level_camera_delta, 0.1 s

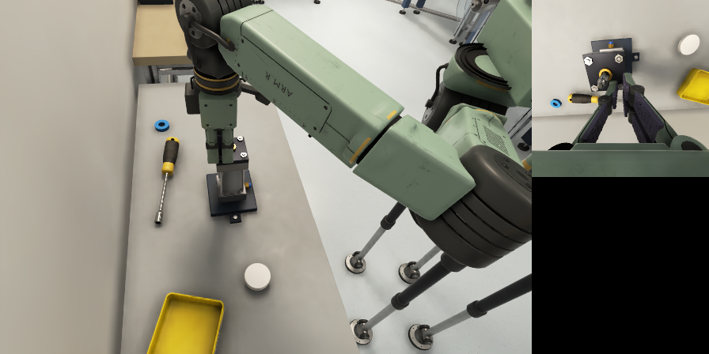R -48 420 390, 0 100 1, 12 1 -99, 7. Base. Camera 584, 6 78 62, 100 -8 0

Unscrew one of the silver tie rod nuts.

R499500499500447500497 B500500500
